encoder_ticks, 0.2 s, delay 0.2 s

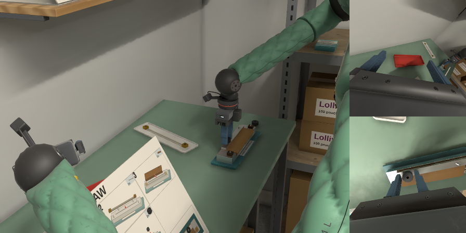R joints 41 66 -79 115 56 -68 -125, 544 -376 892, 1 0 -100, -2 -100 0, 35. L joints 6 46 -13 116 -100 43 -21, 719 269 1129, 58 -72 -38, -70 -68 22, 110. Torso joints 941. Base. Camera 116 865 1584, 41 -81 -42, -90 -44 -3
2516,2803,1149,3361,2686,1274,626,35,2114,2568,1901,3365,911,2540,1814,110,941,0,0,2048

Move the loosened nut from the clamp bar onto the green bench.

2464,2797,1213,3360,2682,1250,1192,35,2115,2568,1901,3366,910,2540,1815,110,940,0,0,2048
